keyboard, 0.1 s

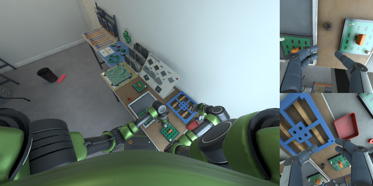R 452 764 234, -1 100 0, 23 0 -97, 46, tips 0 -32 145, 12 31 147, -12 31 147. L 167 817 181, -3 100 3, 63 4 -78, 42, tips 0 30 146, 12 -29 146, -12 -29 146. Base. Head 0 60. Camera 1756, 0 87 50, 100 0 0

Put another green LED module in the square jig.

R> d2 f1 L> d19 f2 s12 x1
